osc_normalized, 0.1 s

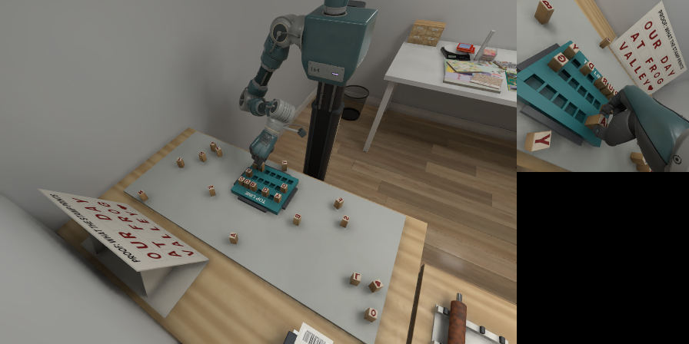R 392 -93 891, 1 -23 -97, 100 -1 1, 7, tips 15 31 125, 15 60 126, 7 45 63, -10 43 56, -22 41 51. Base. Camera 949 267 1572, -56 -38 -74, -52 85 -4

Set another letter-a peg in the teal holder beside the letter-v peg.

[0.000, 0.001, -0.014, 0.000, 0.000, 0.000, 1.00, 0.000, 0.000, 0.000, 0.000, 0.000, 0.000, 0.000, 0.000, 0.000, 0.000, 0.000, 0.000, 0.000, 0.000, 0.000, 0.000, 0.000, 0.000]
